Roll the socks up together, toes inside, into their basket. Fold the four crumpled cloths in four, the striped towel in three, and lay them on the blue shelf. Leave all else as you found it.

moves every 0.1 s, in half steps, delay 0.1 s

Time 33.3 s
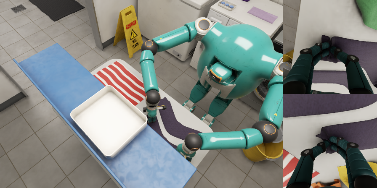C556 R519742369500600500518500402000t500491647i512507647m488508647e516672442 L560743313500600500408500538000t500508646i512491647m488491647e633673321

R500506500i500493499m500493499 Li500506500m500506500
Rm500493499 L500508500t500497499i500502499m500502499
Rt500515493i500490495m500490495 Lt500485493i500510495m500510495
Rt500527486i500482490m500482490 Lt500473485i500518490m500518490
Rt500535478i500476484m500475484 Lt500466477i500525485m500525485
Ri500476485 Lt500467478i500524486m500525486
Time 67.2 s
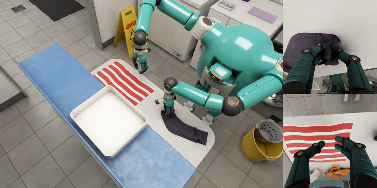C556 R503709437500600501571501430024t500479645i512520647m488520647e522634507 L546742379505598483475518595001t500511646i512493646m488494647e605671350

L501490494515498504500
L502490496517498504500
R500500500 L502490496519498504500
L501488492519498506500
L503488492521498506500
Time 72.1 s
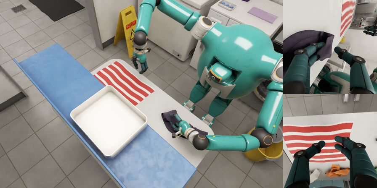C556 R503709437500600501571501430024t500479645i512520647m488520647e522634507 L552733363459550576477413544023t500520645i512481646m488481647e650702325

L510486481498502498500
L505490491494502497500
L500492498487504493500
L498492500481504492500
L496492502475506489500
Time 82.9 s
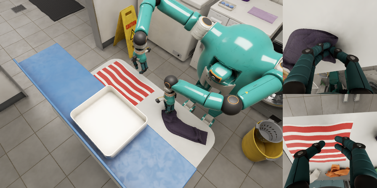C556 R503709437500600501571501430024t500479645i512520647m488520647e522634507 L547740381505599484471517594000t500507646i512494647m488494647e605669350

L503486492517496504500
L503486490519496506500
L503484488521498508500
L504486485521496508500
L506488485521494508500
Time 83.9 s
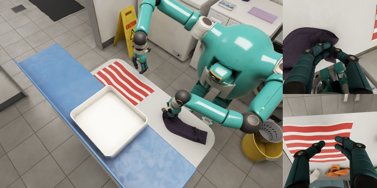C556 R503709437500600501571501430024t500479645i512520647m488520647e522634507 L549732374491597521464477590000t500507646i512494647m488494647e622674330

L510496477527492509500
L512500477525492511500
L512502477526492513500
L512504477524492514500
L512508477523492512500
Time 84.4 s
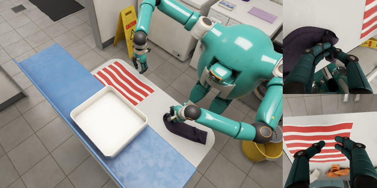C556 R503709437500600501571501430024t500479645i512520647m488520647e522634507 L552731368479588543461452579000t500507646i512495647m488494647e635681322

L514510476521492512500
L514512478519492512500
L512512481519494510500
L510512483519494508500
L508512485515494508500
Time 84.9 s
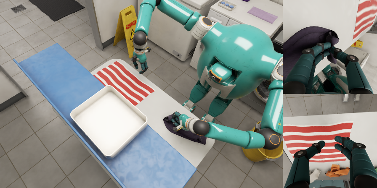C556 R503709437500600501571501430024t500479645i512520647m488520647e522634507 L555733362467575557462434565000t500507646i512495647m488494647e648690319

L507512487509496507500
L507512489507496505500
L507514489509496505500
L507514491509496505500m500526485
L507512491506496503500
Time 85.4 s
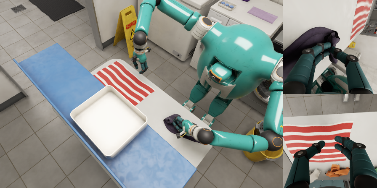C556 R503709437500600501571501430024t500479645i512520647m488520647e522634507 L557736359460567562464426556000t500507646i512495647m488494647e654696319

L504508496
hold
hold
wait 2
L500498500t500469479
L498498502t500476485i500517490m500519489
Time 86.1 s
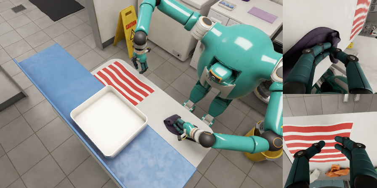C556 R503709437500600501571501430024t500479645i512520647m488520647e522634507 L557738358458565563464424554000t500507646i512495647m488494647e656698320

L498496502t500494495i500502497m500503496
L498494504t500509499i500490500m500491499
L498494504t500512500i500488500m500489500
L498496504t500513501i500488501m500488501
L498498502t500507501i500494501m500493501
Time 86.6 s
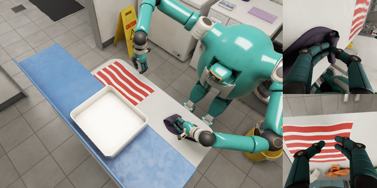C556 R503709437500600501571501430024t500479645i512520647m488520647e522634507 L557737359458565563464424554007t500513645i512488646m488488646e656697320

Lt500501500m500498500
hold
Li500501500m500501500
hold
L505500491
L512498481
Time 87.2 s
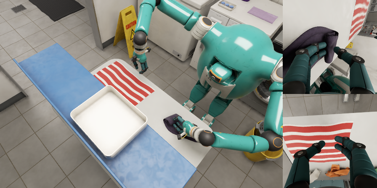C556 R503709437500600501571501430024t500479645i512520647m488520647e522634507 L557736359458565563464424554019t500518645i512483647m488483647e656697320

L517494474
L519492474
L514486480496502496500
L507476489487502491500
L502466496483504490500
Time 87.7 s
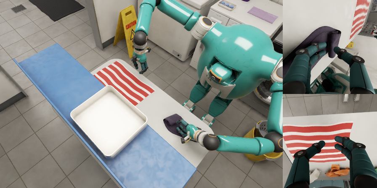C556 R503709437500600501571501430024t500479645i512520647m488520647e522634507 L561734353459567562463426556018t500518645i512483647m488483647e659695318

L502462500483504490500
L502462500485502490500
L500462500487502491500
L500474500491502493500
hold
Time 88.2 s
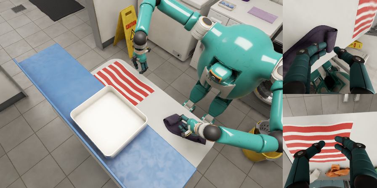C556 R503709437500600501571501430024t500479645i512520647m488520647e522634507 L561724353467578553459438566018t500518645i512483647m488483647e655684314

L500500500
hold
Lt500502500i500498500m500498500
L494500505496502498500t500507500i500493500m500493500
L489500511489502495500
L486498516485502492500
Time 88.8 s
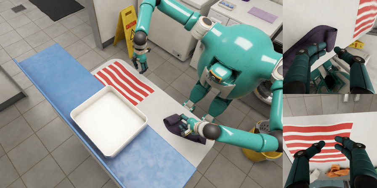C556 R503709437500600501571501430024t500479645i512520647m488520647e522634507 L561724353469580551458440568022t500520645i512481647m488481647e653683314

L486498516485502490500
L486500518483502490500
L486500518481502490500
L484500520479502488500
L482502520476502486500
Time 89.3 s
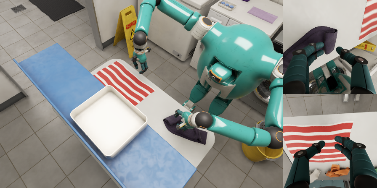C556 R503709437500600501571501430024t500479645i512520647m488520647e522634507 L557724357477589539455454577032t500525645i512476647m488476647e643677317

L482502522474502487500
L482502522474504487500
L482504522472504485500
L485506524472504483500
L486506522472504483500
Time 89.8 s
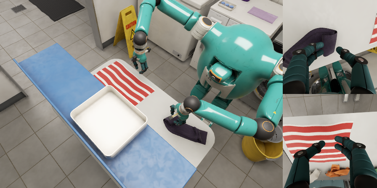C556 R503709437500600501571501430024t500479645i512520647m488520647e522634507 L553725362490598517453480586032t500525645i512476647m488476647e628669324

L486508520470504483500
L488510519470502485500
L488516519472500485500
L492522517474500485500
L494528515474500487500
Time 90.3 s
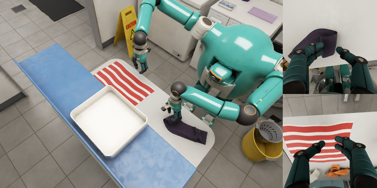C556 R503709437500600501571501430024t500479645i512520647m488520647e522634507 L550728367505599491455510589032t500525645i512476647m488476647e612664338

L495530511479500490500
L497530506485500494500
L498528502492500497500
L500528500496500498500
L500526500
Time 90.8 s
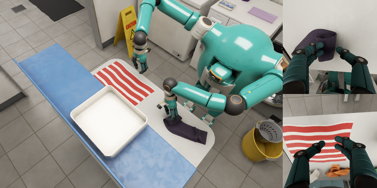C556 R503709437500600501572501430024t500479645i512520647m488520647e522634507 L549735369513596474456529585032t500525645i512476647m488476647e605666349

L500526500
L500518500
L500508500
hold
hold
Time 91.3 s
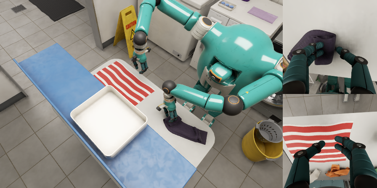C556 R503709437500600501571501430024t500479645i512520647m488520647e522634507 L549740369513596474456530585032t500525645i512476647m488476647e605669350

hold
hold
L500502500m500501500
hold
hold
Li500500499
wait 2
Lt500495500i500504500m500505500
L502502498
L502502496m500505500
L502500496t500495500i500504500m500505500
L502500496i500504500m500505500
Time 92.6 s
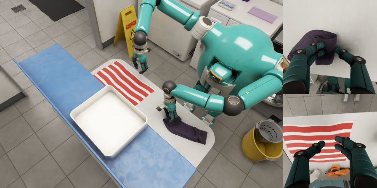C556 R503709437500600501571501430024t500479645i512520647m488520647e522634507 L549741369513596474456530585024t500521645i512479646m488479647e605669350

L502502496t500496500i500504500m500506499
L502502496t500495500i500504500m500506499
L502502496i500504500m500506499
L502502496t500495500i500504500m500505500
L502502496t500495500i500504500m500505500
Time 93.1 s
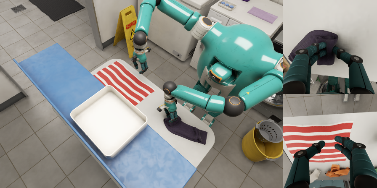C556 R503709437500600501571501430024t500479645i512520647m488520647e522634507 L550740368513596474456530585014t500515646i512484646m488484647e606669349

L502502496t500495500i500505500m500505500
L502502496t500494500i500505500m500506500
L502502496t500494500i500505500m500507500
Lt500495499i500506499m500507499
Lt500498499i500507500m500503499
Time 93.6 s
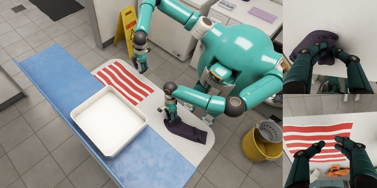C556 R503709437500600501571501430024t500479645i512520647m488520647e522634507 L550740367513596474456530585008t500511647i512487648m488487648e606668348

Li500507499
L500502498i500508499
Lt500495498i500505498m500504498
Lt500482492i500514494m500514495
Lt500472484i500522488m500522489
Lt500466478i500528484m500527486
hold
Lt500468479i500527485
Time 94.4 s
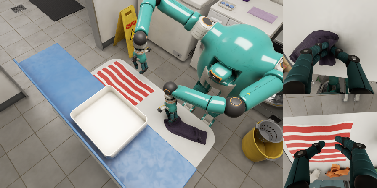C556 R503709437500600501571501430024t500479645i512520647m488520647e522634507 L550740366513595474456530585003t500509646i512490647m488489647e606668348

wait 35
L502496498506500503500
L504490496513498507500
L505488493515496508500
L505486491517494508500
L505484491517494510500
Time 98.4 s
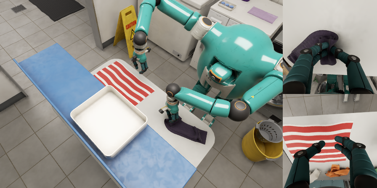C556 R503709437500600501571501430024t500479645i512520647m488520647e522634507 L551738366509598482454520586003t500510646i512490647m488489647e609668343

L505484491517494510500
L505484491519494510500
L507486489521494512500
L511486489522492514500
L513486489520488516500
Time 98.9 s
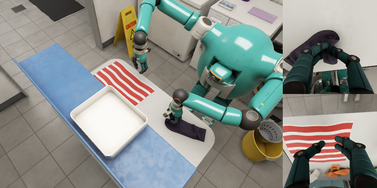C556 R503709437500600501571501430024t500479645i512520647m488520647e522634507 L552734364500600500447500585002t500510646i512491647m488490646e618668333

L513486487520486516500
L514488484522486516500
L516488484524484517500
L520490484524484517500
L520492482524484517500
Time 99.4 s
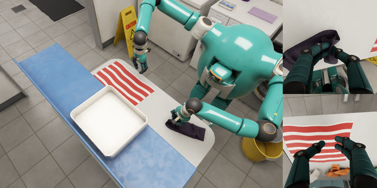C556 R503709437500600501571501430024t500479645i512520647m488520647e522634507 L556730360483597519438475574002t500509646i512491647m488491646e632672321

L520496482524484519500
L520500482522482520500
L522502483518482520500
L523506485516480520500
L525510485516482520500
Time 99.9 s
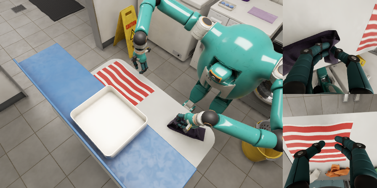C556 R503709437500600501571501430024t500479645i512520647m488520647e522634507 L561729356462587532435450557001t500509646i512492646m488491646e652679314

L525510487516482520500
L523510487514482519500i500525487
L521512490512484517500
L519512492512486517500
L517514492509488513500
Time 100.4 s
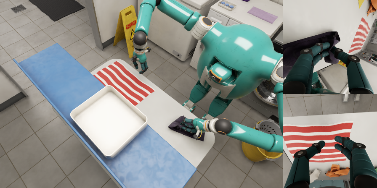C556 R503709437500600501571501430024t500479645i512520647m488520647e522634507 L567731353442574535437433538000t500509646i512492646m488492646e670686312

L513514493505490511500
L511514495505490510500
L514516496505490508500
L513516494503492508500
L511514495503494506500
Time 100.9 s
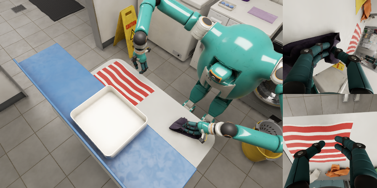C556 R503709437500600501571501430024t500479645i512520647m488520647e522634507 L570735351433566533440425529000t500509646i512492646m488492645e681691314

L506508497502496504500
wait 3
Li500524487
L498498502t500476485i500517491m500516492
L496496502t500493495i500503497m500503498
L496494502t500507499i500491500m500492501
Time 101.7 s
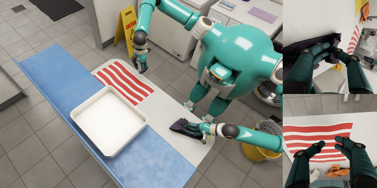C556 R503709437500600501571501430024t500479645i512520647m488520647e522634507 L571736351430564532441423526000t500509646i512492646m488492645e684693315

L496494500t500510500i500489501m500490501
L496494502t500511501i500489501m500490501
Lt500507501i500494501
L498498500t500502500i500498500m500498500
Lt500499500i500501500
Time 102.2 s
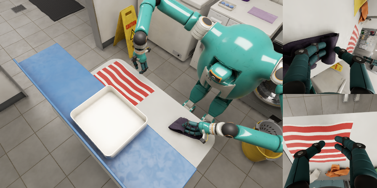C556 R503709437500600501571501430024t500479645i512520647m488520647e522634507 L570735351430564532441423526022t500520646i512481647m488481646e683692315

Lt500497499i500502499m500502499
Lt500493498i500505499m500505499
L508500497t500490497i500508498m500508498
L519498492t500492497i500506498m500506498
L527494489t500496499i500504499m500504499
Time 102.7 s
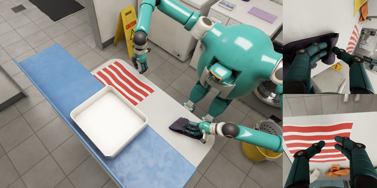C556 R503709437500600501571501430024t500479645i512520647m488520647e522634507 L571735351430564532441423526010t500513643i512486645m488486645e683692314

L529490487t500500501i500501501m500501501
L521482490497500494500t500502502i500499501m500499501
L511472495492500485500
L504464500492500481500
L500462500492500481500t500501500
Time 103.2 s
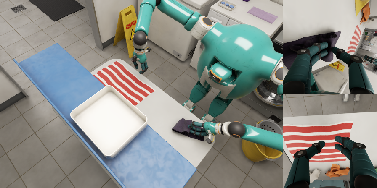C556 R503709437500600501571501430024t500479645i512520647m488520647e522634507 L577730348435570530436428529009t500513644i512487646m488487646e687687313

L500462500492500483500t500506501i500495501m500495501
L500464500494500487500
L500478500497500492500m500496501
L500492500
hold
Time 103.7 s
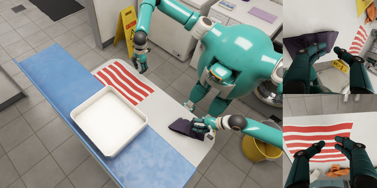C556 R503709437500600501571501430024t500479645i512520647m488520647e522634507 L577722348443578526428438532019t500519645i512483647m488482646e681679310

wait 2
L494510501495500490500t500506500i500494500m500494500
L488520503492498481500
L485522506489498477500
L484524504489498477500i500497500
L486524504489498477500
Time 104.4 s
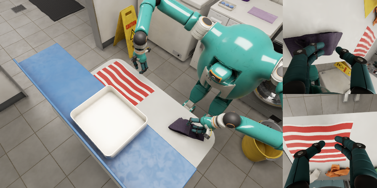C556 R503709437500600501571501430024t500479645i512520647m488520647e522634507 L575725348453585521422448534030t500524645i512477647m488477647e672679310

L488522503489498477500
L492514503
L496504500497500494500
L500500500
hold
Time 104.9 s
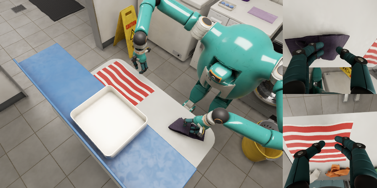C556 R503709437500600501572501430024t500479645i512520647m488520647e522634507 L573730349466593515415463537032t500525645i512476647m488476647e661678311

hold
hold
L508512501502498504500
L514522502503494506500
L514526502
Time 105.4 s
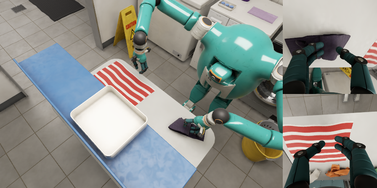C556 R503709437500600501571501430024t500479645i512520647m488520647e522634507 L574732349465592515415461535032t500525645i512476647m488476647e662679311

L508526501500496504500
L502530500
L500530500
L500518500
hold
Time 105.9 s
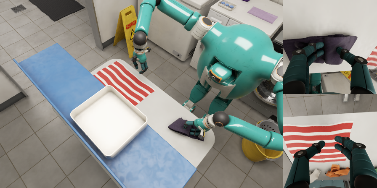C556 R503709437500600501571501430024t500479645i512520647m488520647e522634507 L575739349462591515415459533032t500525645i512476647m488476647e666683312

hold
L502502500t500498500i500502500m500501500
L504502500t500495500i500505500m500505500
L504502500i500505500
L504502498t500495500i500505500m500505500
L506502497t500495500i500505500m500505500
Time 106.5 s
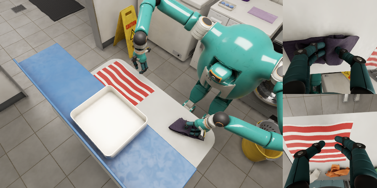C556 R503709437500600501571501430024t500479645i512520647m488520647e522634507 L576739349462591515415459533024t500521645i512480647m488481646e667684312

L506502497t500495500i500505500m500505500
L506502497t500495500i500505500m500505500
L504504500t500495500i500505500m500505500
L504504500t500495500i500505500m500505500
L506504499t500494500i500505500m500505500
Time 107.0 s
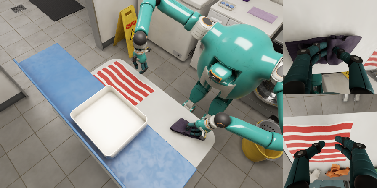C556 R503709437500600501571501430024t500479645i512520647m488520647e522634507 L577740349462591514415459533011t500515646i512487647m488487647e668684312

L506502497t500494500i500506500m500505500
L504502498t500493499i500506500m500505500
Lt500497499i500506500m500506500
L502502500i500507499m500507499
Li500508499m500508499
Li500505499m500506499
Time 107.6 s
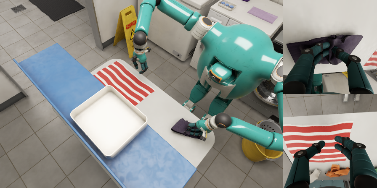C556 R503709437500600501571501430024t500479645i512520647m488520647e522634507 L578740348462591515415459533004t500514647i512493648m488493648e669684312

Lt500483493i500511495m500511495
Lt500471485i500520489m500520489
Lt500463477i500526483m500526483
Lm500526484
Li500526484
Lt500465478
L498496500
L496488500500502500500
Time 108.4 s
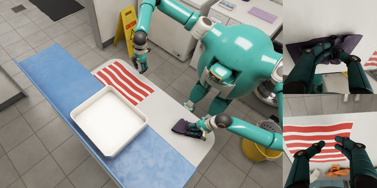C556 R503709437500600501571501430024t500479645i512520647m488520647e522634507 L578740348462591515415459533000t500512646i512495647m488495647e669684312

L494482503
L492480503500502500500
L489480507500504500500
L487478507500504500500
L485478508500504498500
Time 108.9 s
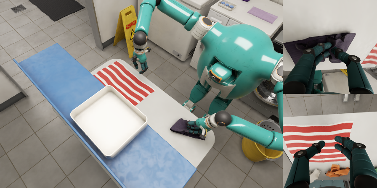C556 R503709437500600501571501430024t500479645i512520647m488520647e522634507 L576735349462591515416459535000t500510646i512496647m488495647e667682311

L483478508500506496500
L477478511497508494500
L475478513497508494500
L473478513497508494500
L471480513497508494500
